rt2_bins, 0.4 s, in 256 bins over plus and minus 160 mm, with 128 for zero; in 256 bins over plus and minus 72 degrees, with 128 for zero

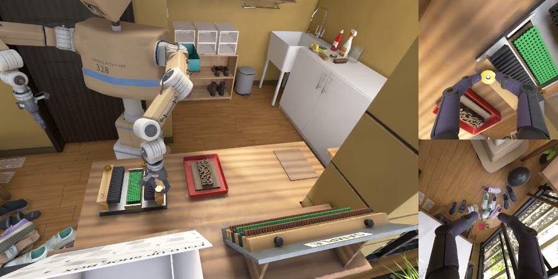R 337 -298 985, 0 0 -100, 52 86 0, 36, tips 0 -27 146, 0 26 146. L 502 342 918, 0 0 -100, -30 -96 0, 22, tips 0 20 146, 0 -19 146. Base. Camera 987 582 1689, -73 -8 -68, -18 98 8

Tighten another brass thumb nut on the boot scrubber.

0 128 128 128 128 128 128 182 128 128 128 128 128 128 128 128 128 128 128 136 197 128 140 131 128 113 133 128 128 128
